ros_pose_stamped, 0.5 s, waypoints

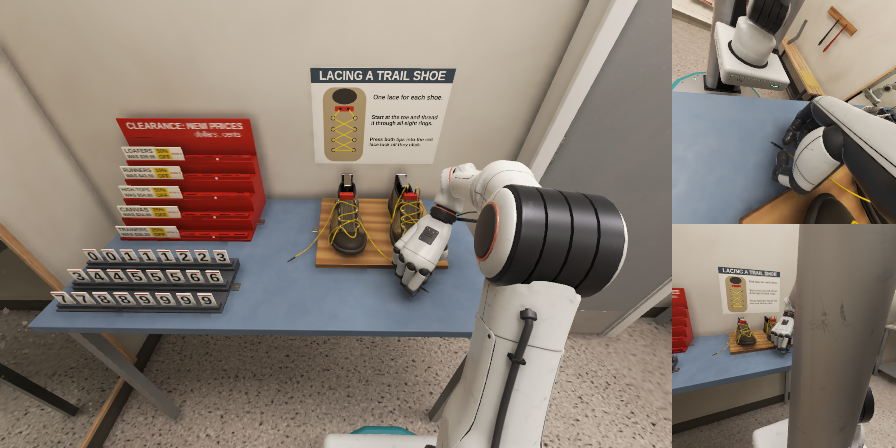R 488 -57 -2, -1 1 -100, -73 68 1, 3, tips 24 49 154, 25 85 157, 9 62 105, -14 57 94, -30 55 84. Base. Camera 27 158 587, 78 1 -63, 2 -100 0
pose: {position: {x: 0.4883, y: -0.0566, z: -0.0020}, orientation: {x: 0.400, y: -0.917, z: -0.008, w: 0.000}}
gripper: {position: 0.0032}
thumb: {thumb_x: 0.0243, thumb_y: 0.0489, thumb_z: 0.1541}
index: {index_x: 0.0253, index_y: 0.0845, index_z: 0.1565}
middle: {middle_x: 0.0092, middle_y: 0.0622, middle_z: 0.1051}
ring: {ring_x: -0.0140, ring_y: 0.0570, ring_z: 0.0936}
little: {little_x: -0.0305, little_y: 0.0554, little_z: 0.0842}
base: {forward: 0.0000, left: 0.0000, turn_left: 0.000}

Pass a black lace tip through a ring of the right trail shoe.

pose: {position: {x: 0.4882, y: -0.0576, z: -0.0045}, orientation: {x: 0.399, y: -0.917, z: -0.006, w: 0.000}}
gripper: {position: 0.0000}
thumb: {thumb_x: 0.0244, thumb_y: 0.0557, thumb_z: 0.1550}
index: {index_x: 0.0260, index_y: 0.0758, index_z: 0.1567}
middle: {middle_x: 0.0091, middle_y: 0.0623, middle_z: 0.1054}
ring: {ring_x: -0.0137, ring_y: 0.0569, ring_z: 0.0936}
little: {little_x: -0.0303, little_y: 0.0553, little_z: 0.0838}
